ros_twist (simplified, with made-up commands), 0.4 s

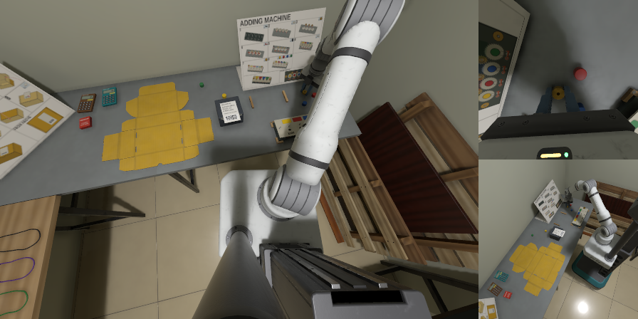R 631 -218 23, 0 1 -100, -74 -68 0, 23. Base. Camera -20 149 696, 36 -1 -93, -1 -100 0

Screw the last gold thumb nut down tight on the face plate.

twist: {linear: {x: -0.049, y: 0.033, z: 0.140}, angular: {x: 0.00, y: 0.00, z: 0.66}}
gripper: {position: 0.000}
cmd_vel: {linear: {x: 0.000, y: 0.000}, angular: {z: 0.000}}
